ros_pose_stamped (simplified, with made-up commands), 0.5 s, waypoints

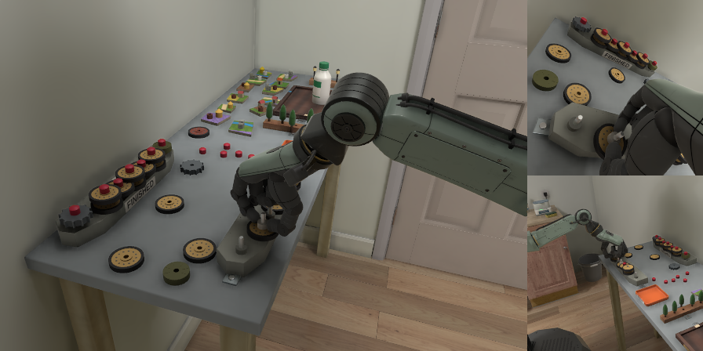R 506 104 776, 0 0 -100, 100 -10 0, 8, tips 22 36 128, 24 74 131, 8 54 75, -14 51 67. Base. Camera 185 562 1198, 50 -70 -51, -80 -59 3
pose: {position: {x: 0.5058, y: 0.1036, z: 0.7758}, orientation: {x: -0.741, y: -0.672, z: 0.002, w: 0.001}}
gripper: {position: 0.0082}
thumb: {thumb_x: 0.0224, thumb_y: 0.0364, thumb_z: 0.1280}
index: {index_x: 0.0239, index_y: 0.0735, index_z: 0.1306}
middle: {middle_x: 0.0081, middle_y: 0.0539, middle_z: 0.0753}
ring: {ring_x: -0.0136, ring_y: 0.0511, ring_z: 0.0673}
base: {forward: 0.0000, left: 0.0000, turn_left: 0.000}

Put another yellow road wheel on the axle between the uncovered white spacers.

pose: {position: {x: 0.5057, y: 0.1041, z: 0.7820}, orientation: {x: -0.741, y: -0.672, z: 0.002, w: 0.001}}
gripper: {position: 0.0122}
thumb: {thumb_x: 0.0223, thumb_y: 0.0323, thumb_z: 0.1291}
index: {index_x: 0.0229, index_y: 0.0798, index_z: 0.1306}
middle: {middle_x: 0.0081, middle_y: 0.0522, middle_z: 0.0881}
ring: {ring_x: -0.0136, ring_y: 0.0487, ring_z: 0.0778}
